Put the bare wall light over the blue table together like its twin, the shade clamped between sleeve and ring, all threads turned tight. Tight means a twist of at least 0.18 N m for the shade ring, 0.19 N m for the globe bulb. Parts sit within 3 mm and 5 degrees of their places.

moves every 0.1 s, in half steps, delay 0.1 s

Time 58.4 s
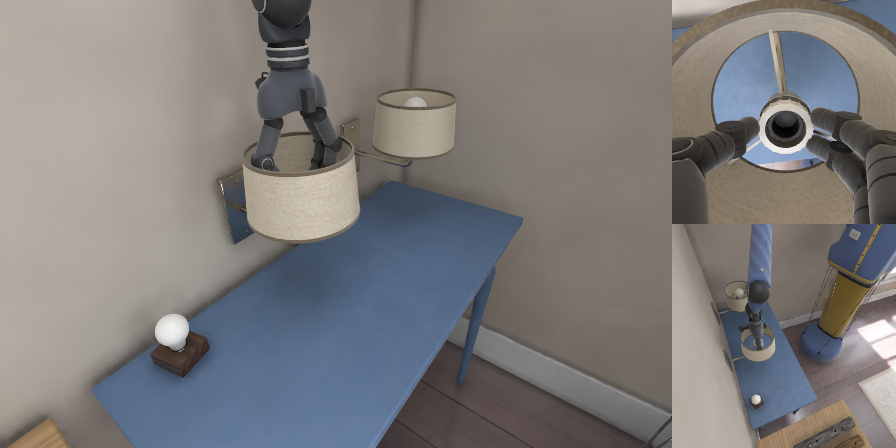C533 R476563389500600500582500557048t500465676i515535678m485534678e571442433

R498500501500606500500e498534501
R500500503500606500500
R501500502502606499500
R501500502502606499500
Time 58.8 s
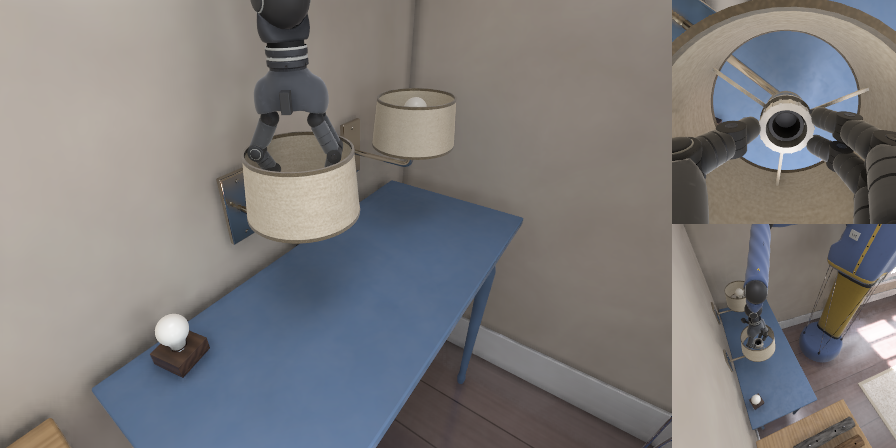C533 R476563389500600500599500484048t500465676i515536678m485535678e572448435

R501500502501606502500
R503500503501606502500
R504500502500606500500
R503500500502604499500
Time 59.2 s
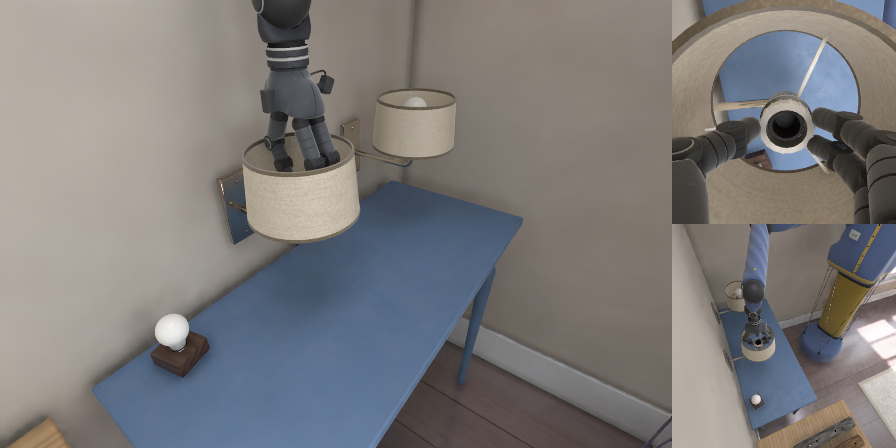C533 R476563390500600500561500421047t500465676i515536678m485535678e572455436

R503500500502604499500e497528493
R504500499502602499500
R504500499502602499500
R504500499502602499500e501514494
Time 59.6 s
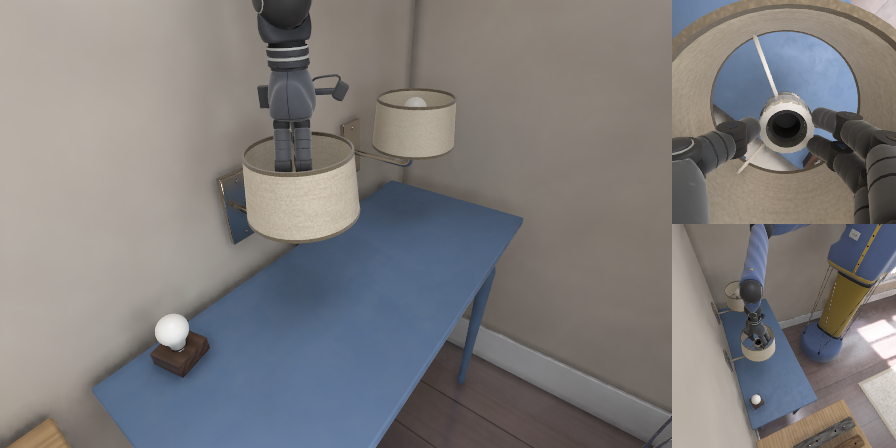C533 R477563390500600500491500400047t500465676i515536678m485535678e573461437

R504500499503600500500e498504494
R504500499503600500500e498504494
R503500497502600499500e498504491
R503500497500602500500e494504492
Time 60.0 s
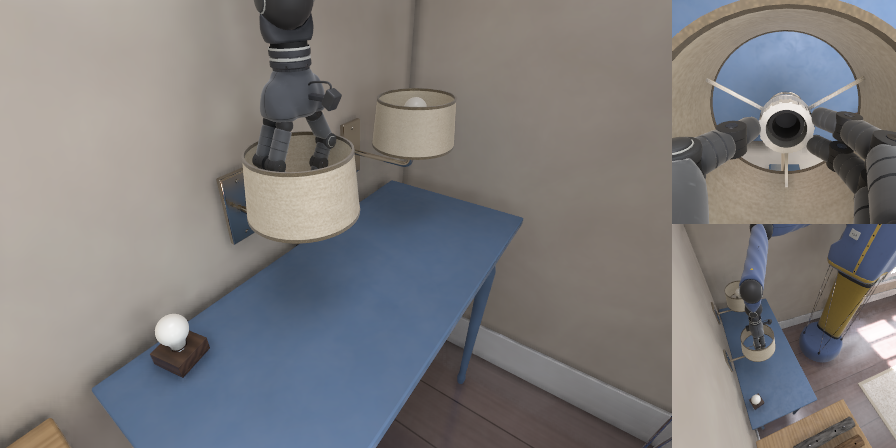C533 R477563390500600500422500438047t500465676i515536678m485534678e573462438

R503500497500602500500e495506494
R503500497502600499500e498504491
R503500497502600499500e493506488
R502500496502592499500e496496488
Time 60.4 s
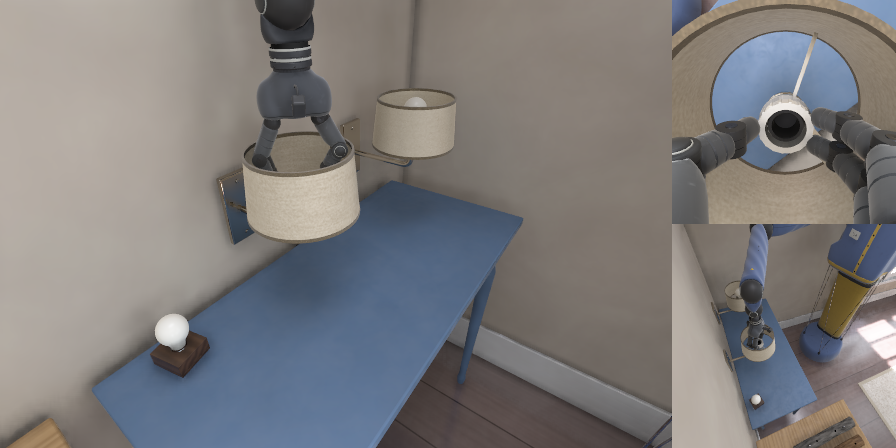C533 R477563390499600500400499506047t500465676i515535678m485534677e573462438

R502500496500576500500e492482491
R503498497500550500500e494478492
R502498499500524500500
hold
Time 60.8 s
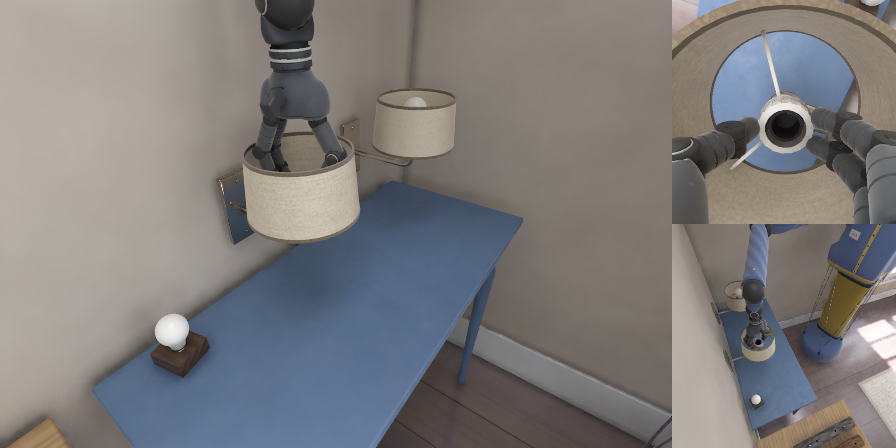C533 R477563389499600500409499542047t500464676i515535678m485534677e573459437

hold
R502498499499498498500t500510497i500492498m500494499e494498489
R502498499499494498500t500503500i500497500m500498500e493484488
R502498499500484500500t500499500i500501500m500501500e494478489
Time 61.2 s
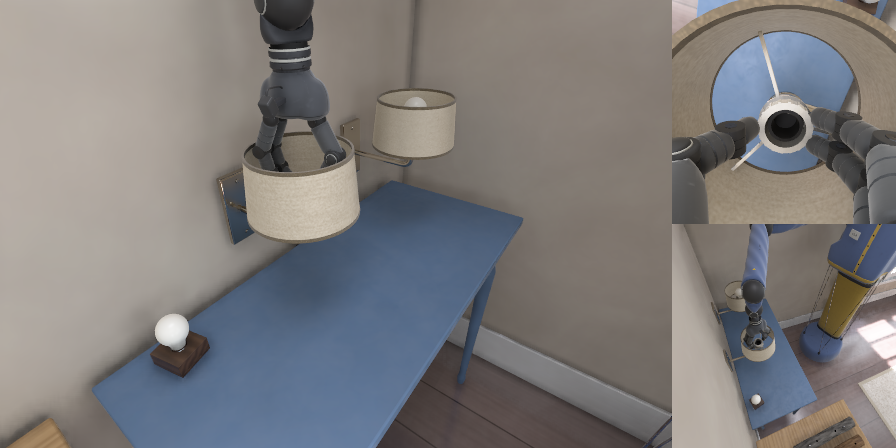C533 R477563389500600500409500542048t500464676i515535678m485534677e573456437

R502496499500470500500t500498500i500502500m500502500
R502494499500442500500t500498500i500503500m500503500
R500494497500414500500
R502492496500400500500i500501500m500502500
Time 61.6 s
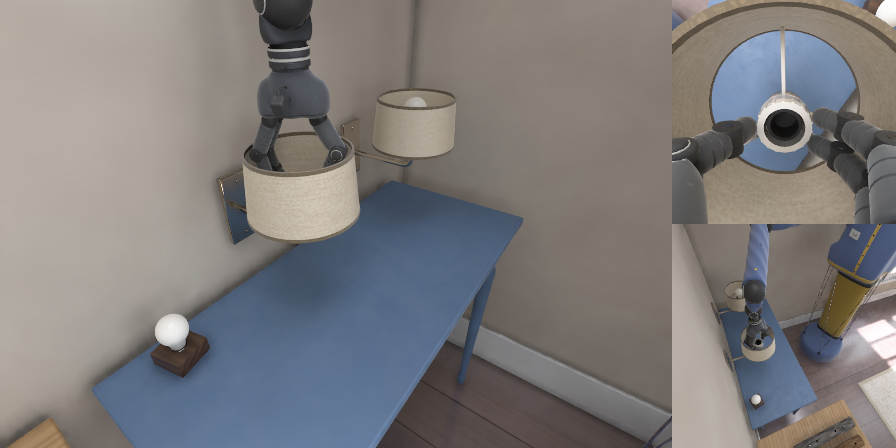C533 R477563390500600500400500503054t500461677i515538678m485536678e572452436

R503494497500398500500
R502492499498398501500
R502492499498398501500m500501500
R502494499500396500500e495470484
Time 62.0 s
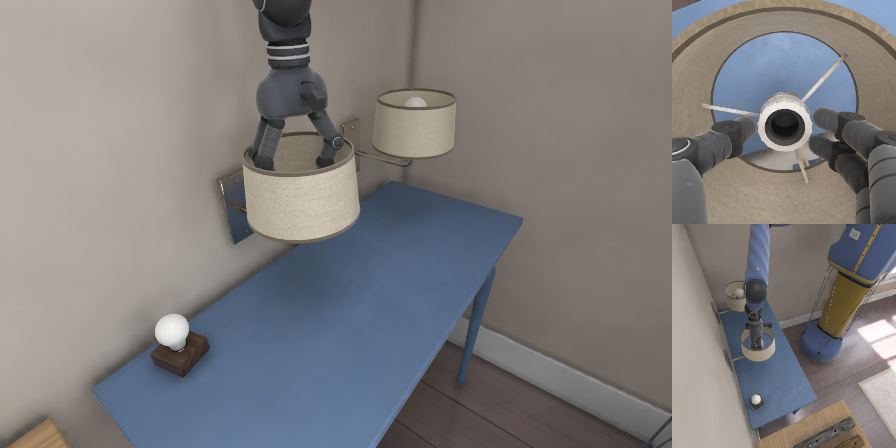C533 R477562390500600500419500442054t500461677i515538678m485537678e572448435

R502496499501394502500
R500496497500392500500t500499500
R500496497500392500500e493466475
R500496497500392500500
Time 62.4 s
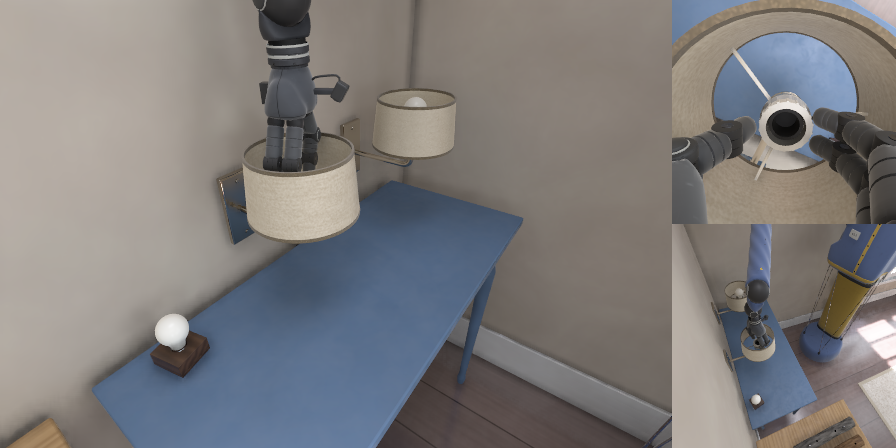C533 R477562390500600500493500400055t500460677i515538678m485538678e571439432

R503496497498394501500
R503498497498394501500
R502496499498392501500e492468471
R502496496500392500500
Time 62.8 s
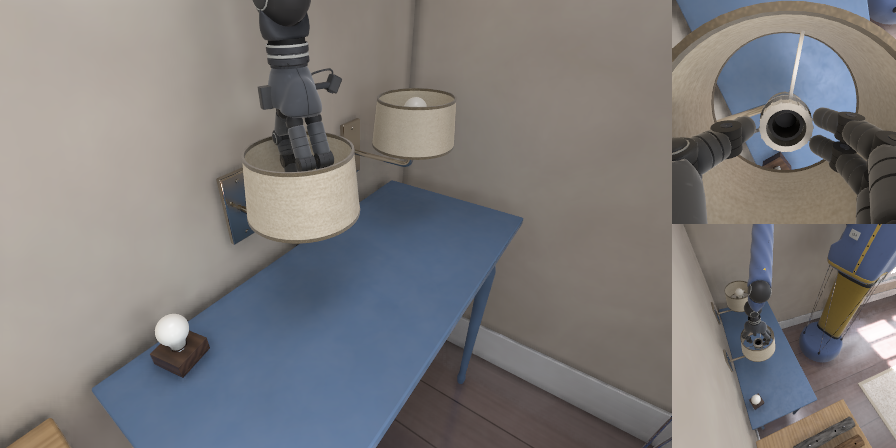C533 R477562390500600500565500424055t500460677i515538678m485538678e571431428

R499494496501392502500
R502498496500394503500e492468465
R502496496498394501500
R504496499500392500500
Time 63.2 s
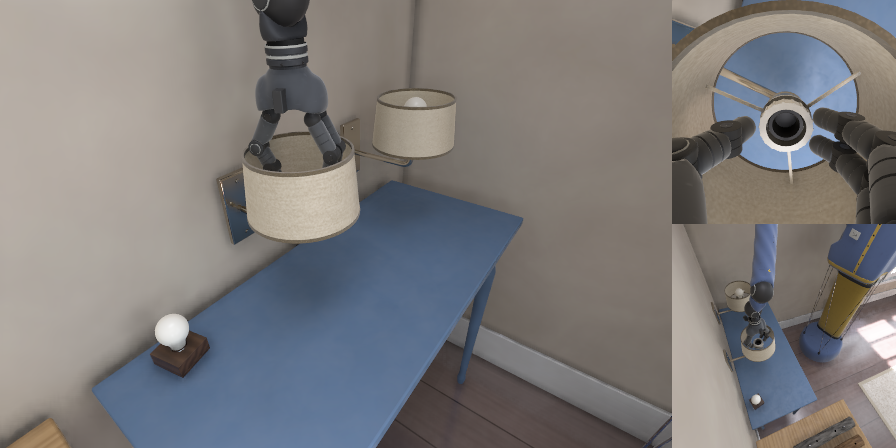C533 R476562390500600500598500482055t500460677i515538678m485538678e570424423

R502496496500392500500
R503496497498396501500
R502498496498400501500
R503496497498402501500e495496481
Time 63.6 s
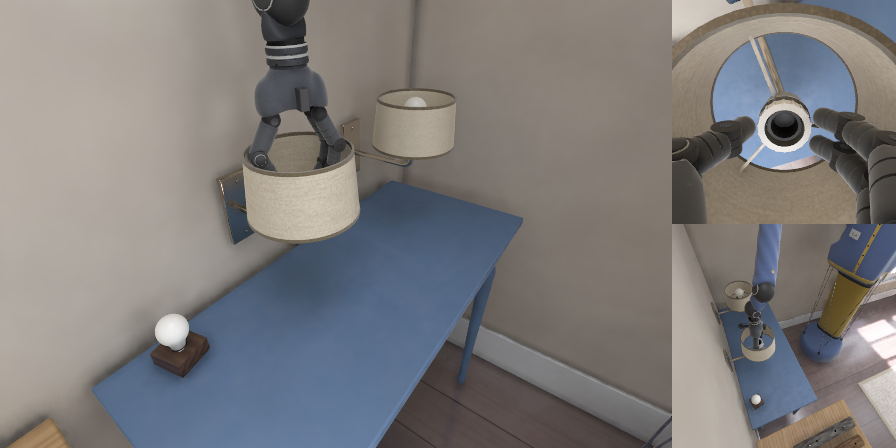C533 R477562390500600500583500556056t500460677i515538678m485538678e570416416

R502496496500402500500e497508493
R504498499500404500500e497512500
R503500497498404501500e496512498
R503500497498406501500t500505500i500496501m500496501e496514501
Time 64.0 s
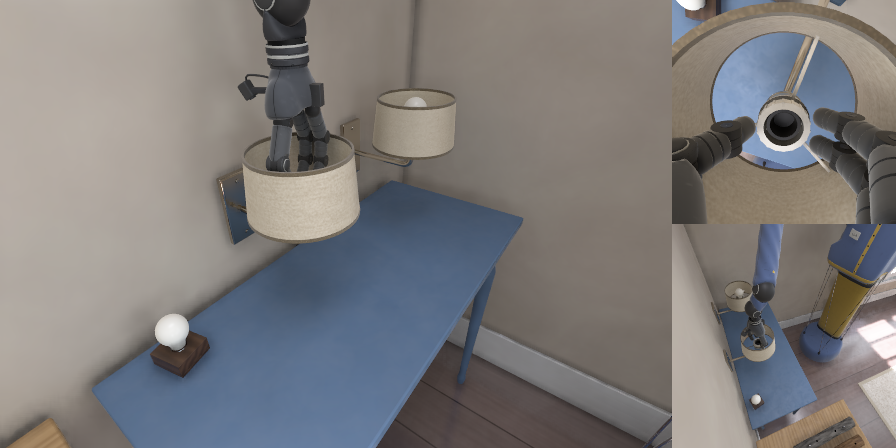C533 R477562390500600500526500597056t500460677i515538678m485538678e570414414

R503500497500420500500e495514497
R502500496500438500500t500501500i500495500m500496500e493516495
R503500497500462500500t500503499i500499499m500500499e494518499
R502500499500488500500t500507498i500496499m500496499e495526509
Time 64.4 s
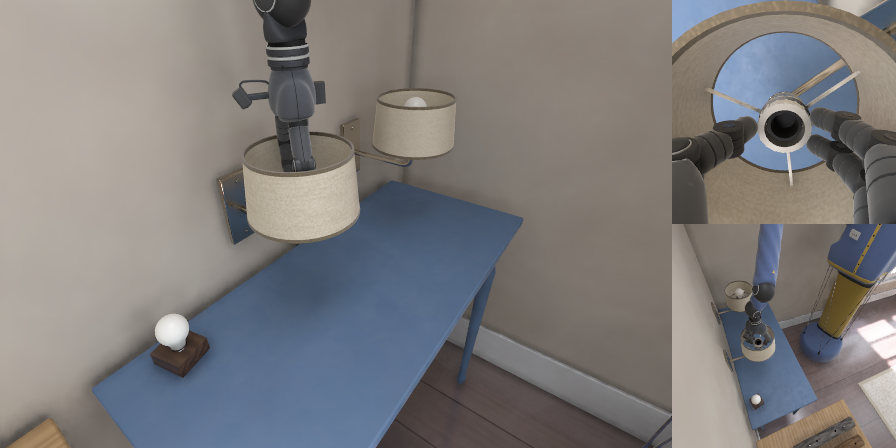C533 R477563389500600500471500596051t500461677i515535678m485535678e570414414

R502498499500520500500t500513497i500493498m500493498e496542527
R502498499500550500500t500513497i500492498m500492498e497558541
R502498499502582499500t500514497i500490498m500490498
R502498499502602499500
